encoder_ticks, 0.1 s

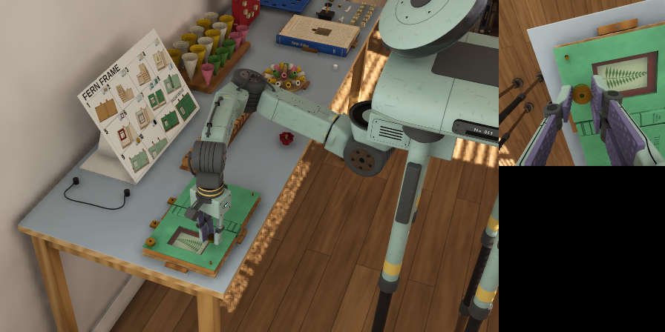R joints 8 101 -78 111 105 -97 -153, 522 336 86, 0 -1 -100, 98 -21 0, 22. Torso joints 604. Base. Camera 32 1347 1220, 28 -72 -63, -93 -38 1
2141,3201,1158,3307,3245,942,307,22,604,0,0,2048

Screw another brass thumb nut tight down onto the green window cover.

2084,3202,1153,3271,3237,946,250,19,603,0,0,2048
